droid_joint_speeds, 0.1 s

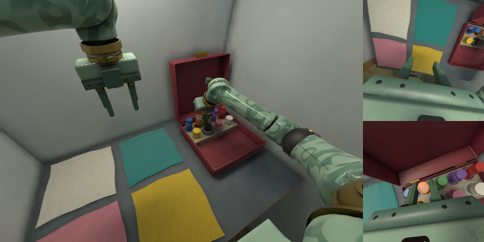R joints 49 47 -34 96 67 -91 61, 614 -360 146, 58 -5 -81, -11 -99 -1, 27. L joints 124 4 -97 75 154 -113 107, 474 -27 355, 0 0 -100, 0 -100 0, 50. Torso joints 319. Camera 150 -36 565, 68 -32 -66, -43 -90 0

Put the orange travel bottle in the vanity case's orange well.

[-0.02, -0.01, -0.01, 0.00, -0.03, 0.03, 0.00, 0.80, 0.00, 0.00, 0.00, 0.00, 0.00, 0.00, 0.00, 0.55, 0.000]
